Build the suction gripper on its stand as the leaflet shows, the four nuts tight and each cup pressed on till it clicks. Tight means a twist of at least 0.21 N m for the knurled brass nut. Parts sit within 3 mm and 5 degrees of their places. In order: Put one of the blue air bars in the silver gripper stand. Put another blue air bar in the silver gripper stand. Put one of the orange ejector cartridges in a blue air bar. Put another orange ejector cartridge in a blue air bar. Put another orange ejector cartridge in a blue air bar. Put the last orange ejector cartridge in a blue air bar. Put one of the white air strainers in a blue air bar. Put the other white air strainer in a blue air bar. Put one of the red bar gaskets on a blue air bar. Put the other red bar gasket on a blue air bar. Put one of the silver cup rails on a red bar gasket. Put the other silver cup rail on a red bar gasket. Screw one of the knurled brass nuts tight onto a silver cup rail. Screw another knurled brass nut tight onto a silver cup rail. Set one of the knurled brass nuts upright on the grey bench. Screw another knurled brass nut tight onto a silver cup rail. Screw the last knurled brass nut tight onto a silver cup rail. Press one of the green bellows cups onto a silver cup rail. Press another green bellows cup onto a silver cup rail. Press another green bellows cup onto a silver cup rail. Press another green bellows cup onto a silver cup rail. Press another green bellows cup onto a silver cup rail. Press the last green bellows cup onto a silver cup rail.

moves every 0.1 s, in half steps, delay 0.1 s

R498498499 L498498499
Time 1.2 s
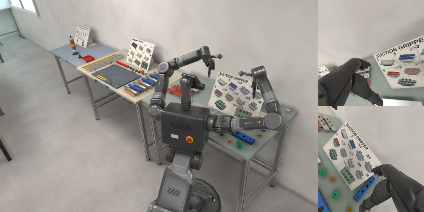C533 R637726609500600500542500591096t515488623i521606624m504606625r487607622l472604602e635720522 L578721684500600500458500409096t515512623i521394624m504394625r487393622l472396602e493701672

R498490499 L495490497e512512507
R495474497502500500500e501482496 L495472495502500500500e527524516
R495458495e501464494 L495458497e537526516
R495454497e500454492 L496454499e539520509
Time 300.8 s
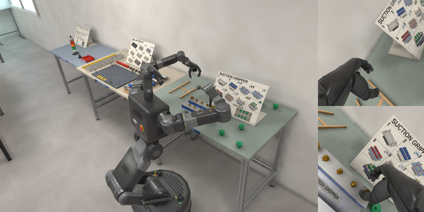C533 R580777659499600500562500579039t532519624i524573625m506573625r490540566l479539560e575727560 L553754739500600500402500479053t515487624i523419625m507419625r490460566l479461559e455727734

R528494481500420498500t478516497
R520492479501408498500t472513498
R511492477501404498500t468508499
R507492476501398498500t466499500
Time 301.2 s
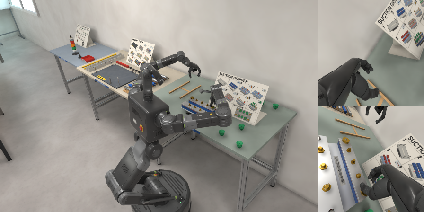C533 R578777658499600499511501599021t538537620i524573625m506573625r490540566l479539560e576731555 L553754739500600500402500479053t515487624i523419625m507419625r490460566l479461559e455727734

R503492477501392498500t465490502
R503492479502386500500t464483503
R504502483502382500500t465480502
R497510495500390502500t473486498
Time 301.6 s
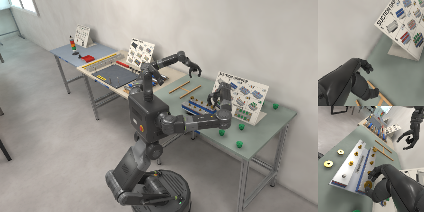C533 R577775653501600500440501580028t509530622i524573625m506573625r490540566l479539560e576739560 L554754738500600501402500480053t515487624i523419625m507419625r490460566l479461559e455727734

R492504500500404500500t504492502e490498589
R489498498500436500500t515497503
R493498496500468500500t518500503
R499498494500488500500t510501501
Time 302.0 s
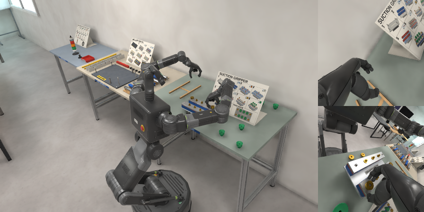C533 R576777653500600500406500534038t508520624i524573625m506573625r490540566l479539560e575740576 L554755739500600500402500480053t515487624i523419625m507419625r490460566l479461559e455728734

hold
Rt502501500
R500500498
hold
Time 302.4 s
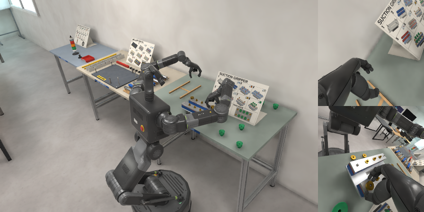C533 R576777653500600500405500531037t515520624i524573625m506573625r490540566l479539560e574740578 L554755739500600500402500480053t515487624i523419625m507419625r490460566l479461559e454727734

hold
hold
R499498496
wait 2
Rt500502500i500498500m500499500
Rt500504500i500496500m500496500
Rt500504500i500496500
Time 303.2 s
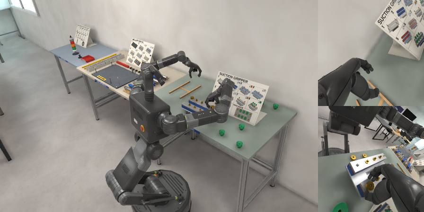C533 R576777653500600500405500531037t515521624i524573625m506573625r490540566l479539560e574740578 L554755739500600500402500480053t515487624i523419625m507419625r490460566l479461559e454727734

Rt500504500i500496500m500496500
Rt500504500i500496500m500496500
Ri500496500m500496500
Rt500504500i500496500m500496500
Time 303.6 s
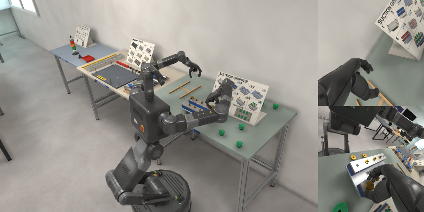C533 R576777653500600500405500531027t515526624i524567625m506568625r490540566l479539560e574740578 L554755739500600500402500480053t515487624i523419625m507419625r490460566l479461559e454727734

Rt500499500i500496500m500496500
Ri500496500m500501500
Ri500496500
Ri500495500
Rt501512498i499496499m500494499r500500499l500500499
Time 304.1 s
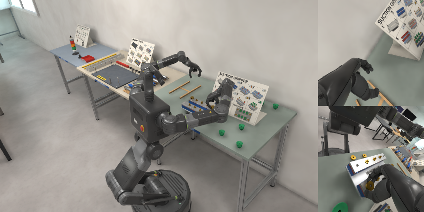C533 R576777653500600500405500531024t515525624i524562626m506566625r490540566l479539560e574740578 L554755739500600500402500480053t515487624i523419625m507419625r490460566l479461559e454727734

Rt502521495i498492497m500490497r500500497l500500497
Rt501517496i498493497m500492498l501500497
R499498496500504500500t501518494i498491496m500492496r500500497
R500498498500528500500t501521493i498489496m500490496r500500497l501501497
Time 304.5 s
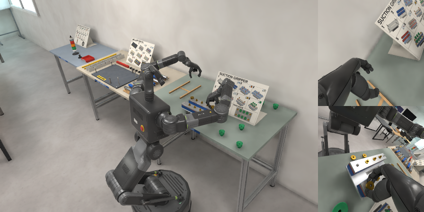C533 R576777653500600500405500532020t516528624i524562625m506564625r491540563l479539557e574740578 L554755739500600500402500480053t515487624i523419625m507419625r490460566l479461559e454727734

R500498498500558500500t501523492i498488496m500489495
R499498496500574500500i498489496r500500497e509500428
R499498496502578500500t503525491i498487496m499487495r499500497l500500498
R500498498502578500500t505528489i498486495m499485494l500500498
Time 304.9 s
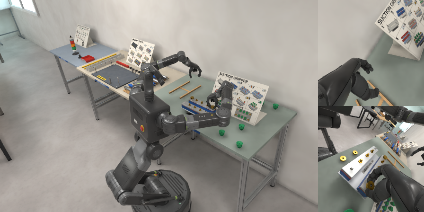C533 R576778653500600499425501566019t513529624i524561625m507565625r491540560l479540554e576741568 L554754739500600500402500480053t515487624i523419625m507419625r490460566l479461559e454727734

R501498498502578500500t506531487i497484494m499483493r500501497l500500498
R501498498500578500500m499483492r500501498l500501498e497476445
R501498496500580500500
R501498496500580500500m499482492r500501499
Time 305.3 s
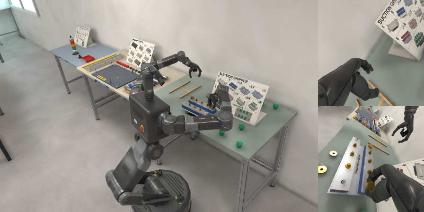C533 R575777653500600500471500596018t514530624i523561625m506565625r490541557l479541552e576738555 L554754739500600500402500479053t515487624i523419625m507419625r490460566l479461559e454727734

R503498495501578498500
R503498495500578498500
R502498493500578498500r499501499l500501500
R502498493500580500500e498470519
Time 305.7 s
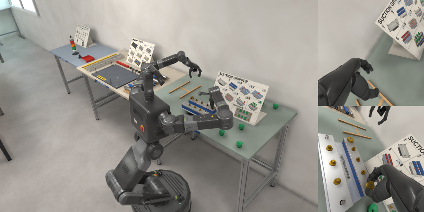C533 R575778653500600500526500596018t515530624i523562625m507565625r490541557l479541551e575732551 L554755739500600500402500479053t515487624i523419625m507419625r490460566l479461559e454727734

R502498491500580500500
R502498491498580499500
R502498491498580499500
R502498491498580499500e497482564
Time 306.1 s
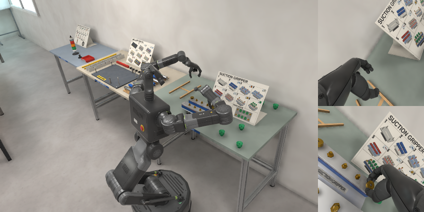C533 R576778654500600501573499568018t515531623i524562625m507565625r490542556l478542551e575727556 L554755739500600500402500480053t515487624i523419625m507419625r490460566l479461559e454727734

R502498489498580499500e492478572
R502498489498582499500
R502498489496582501500
R499498488496580501500e485494576
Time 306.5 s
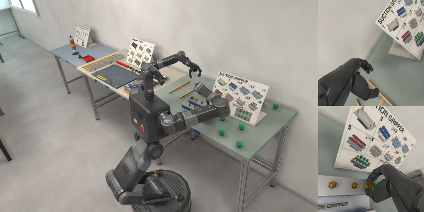C533 R576778654500600502598499519018t514531623i524562625m508565625r490542556l478542551e574724570 L554755739500600500402500479053t515487624i523419625m507419625r490460566l479461559e454727734

R499498494500494500500
Rt507529488m497480491r500501500
hold
R499498494
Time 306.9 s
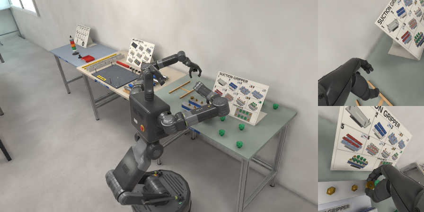C533 R576778654500600503599500515018t516530624i524562626m506565625r490542556l478542551e574724572 L554754738500600500402500480053t515487624i523419625m507419625r490460566l479461559e455727734

hold
Ri498483493m501483492
R498498492500512500500
R499498494500526500500
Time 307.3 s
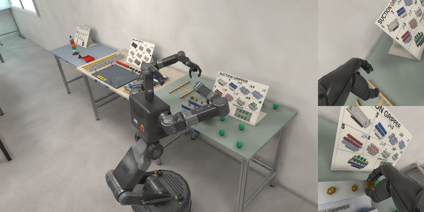C533 R576778654500600502599500515018t516530624i524561625m506564625r490543556l478542551e574724573 L554755739500600500402500480053t515487624i523419625m507419625r490460566l479461559e454727734

R497498495498532500500
R497496495498534500500i496485494m498481491
R499498494498536500500e489488533
R498498492498536500500e486476534
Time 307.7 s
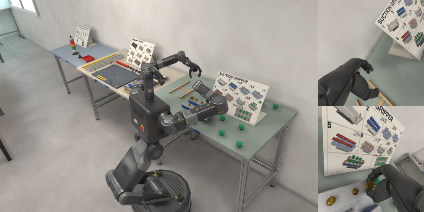C533 R576778655500600503600500493017t512531623i525560625m506566625r490543556l478542551e573724578 L554755739500600500402500480053t515487624i523419625m507419625r490460566l479461559e454727734

R498496492498526500500e489480523
Rt510529488i497487495e495490512
hold
Rt512529488m500479490
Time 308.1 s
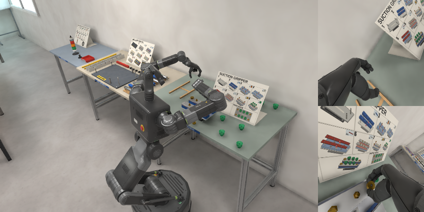C533 R576778655501600503598500479017t510531623i524559625m505566625r490543556l478542551e571721582 L554755739500600500402500479053t515487624i523419625m507419625r490460566l479461559e454727734

hold
hold
R498494490t511525491i498489496m498481492
R498492490t504511497i499495498m499492497e495484503
R498490492t499500500i499500500m499500500e494480501
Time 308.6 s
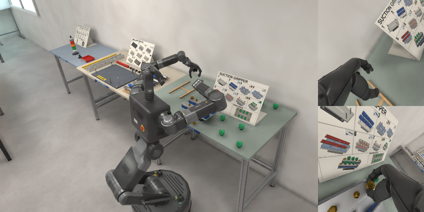C533 R576778655501600503598500479017t512531623i524560625m507566625r490543556l478542551e571721582 L554755739500600500402500480053t515487624i523419625m507419625r490460566l479461559e454727734

R496488493t498499500i499501500m500501500e493478504
R498486492t499499500i499501500m500502500
R499484494t499498499i500501499m500502499
R499482496t500496499i500503499m500504499
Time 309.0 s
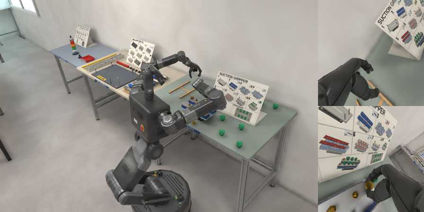C533 R576776654501600502598500479023t511528624i525564626m507568626r490543556l478542551e570717582 L554754739500600500402500480053t515487624i523419625m507419625r490460566l479461559e454727734

R495476497t502490500i500511499m500509500r500498504l500500503
R481466498500494500500t503489501i499515500m500510500r500499503l501498505
R465460498500482500500t503492501i499511500m500506500r500498507l500499503
R443466495500456500500i499504500m500501500l501498504
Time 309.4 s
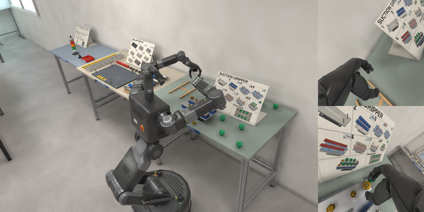C533 R575772654500600502598500480040t512520624i525573625m507576625r490541559l478541554e569715582 L554755739500600500402500480053t515487624i523419625m507419625r490460566l479461559e454727734

R431478494500434502500t501499500r500499505l500499504e503484462
R431488494500422502500t501499500r500500502l501498503e507492453
R435492495500418500500r500500502l500500502e512510454
R439494494500418500500e514524456
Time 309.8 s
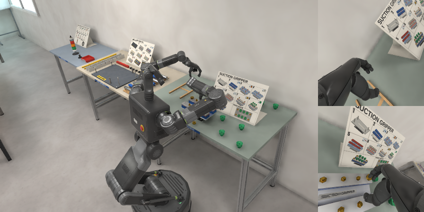C533 R562767654499600502598500520046t514517624i524577625m507578625r490540565l478539558e570711575 L554755739500600500402500480053t515487624i523419625m507419625r490460566l479461559e454727734

R443494495500420502500l500500501e513522452
R443494495500418502500e510520455
R445494495500418502500
R446492497500418502500
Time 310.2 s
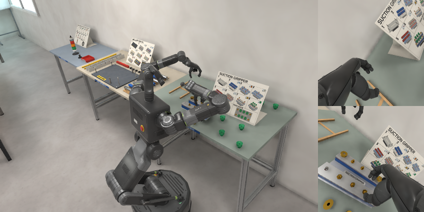C533 R550766653499600501570500571046t515516624i524577625m507578625r490540566l478539560e572715565 L554755739500600500402500480053t515487624i523419625m507419625r490460566l479461559e454727734

R450496496500420502500
R450500496500420500500
R450504496500420500500
R448510498500418502500
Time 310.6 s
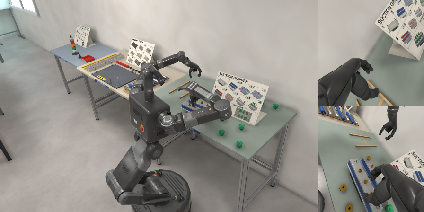C533 R539765652499600499519501598046t515516624i524577625m507578625r490540566l478539560e574721559 L554755739500600500402500479053t515487624i523419625m507419625r490460566l479461559e454727734

R452518497500420502500
R458530498500420502500e507546521
R464540496500418502500e507552527
R474550496502418501500
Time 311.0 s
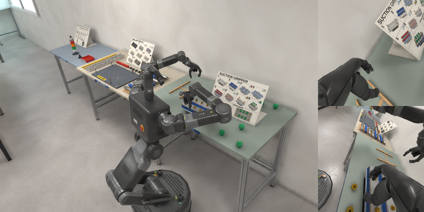C533 R529769652499600499462501592046t515516624i524577625m507578625r490540566l478539560e575729562 L554755739500600500402500480053t515487624i523419625m507419625r490460566l479461559e454727734

R481558496502418500500
R489566496502420500500
R495566497502426500500
R497560497500448500500
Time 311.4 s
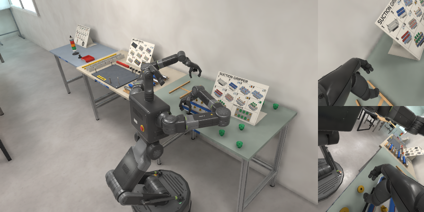C533 R525781652500600499418500557046t515516624i524577625m507578625r490540566l478539560e576742570 L554755739500600500402500480053t515487624i523419625m507419625r490460566l479461559e454727734

R500546498500470500500e494526520
R500526498
R499508496
R499502496
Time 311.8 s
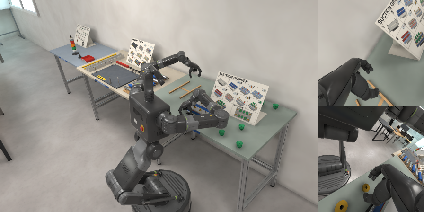C533 R525791652499600499406500533046t515516624i524577625m507578625r490540566l478539560e574749575 L554755739500600500402500480053t515487624i523419625m507419625r490460566l479461559e454727734

hold
hold
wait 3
R501496498
hold
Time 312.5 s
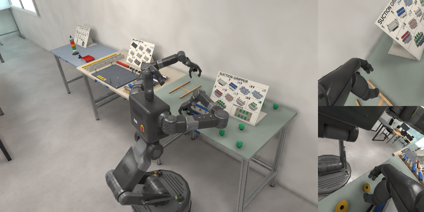C533 R525792652500600499406500533046t515516624i524577625m507578625r490540566l478539560e574749575 L554755739500600500402500480053t515487624i523419625m507419625r490460566l479461559e454727734

hold
R500498498500498500500
hold
R498500499t500503500i500498500m500498500
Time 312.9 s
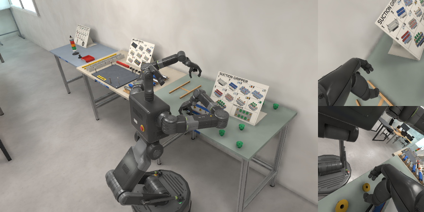C533 R525792652500600499406500533046t515516624i524577625m507578625r490540566l478539560e574749575 L554755739500600500402500480053t515487624i523419625m507419625r490460566l479461559e454727734

R500512500502498500500t500505500i500496500m500495500
R503524503
R502528501t500504500i500496500m500495500
R500524500t500503500i500497500m500495500
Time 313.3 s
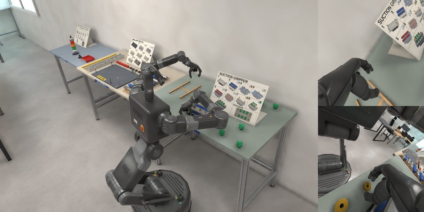C533 R525795653500600500405500532038t515520624i524574625m507573625r490540566l478539560e574751575 L554755739500600500402500480053t515487624i523419625m507419625r490460566l479461559e454727734

R498516499t500503500i500497500m500495500
R498508499t500503500i500497500m500495500
R500502498t500504500i500497500m500495500
Ri500497500m500495500
